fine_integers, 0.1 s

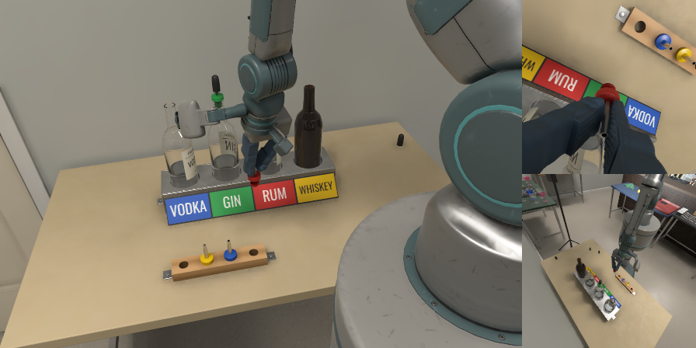R 497 176 206, 28 11 -95, -20 98 5, 6. Base. Camera -203 285 717, 79 -14 -60, -21 -98 -5
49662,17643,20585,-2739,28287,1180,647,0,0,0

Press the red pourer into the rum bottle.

52847,16502,24814,-2116,28295,1071,0,9,-7,0
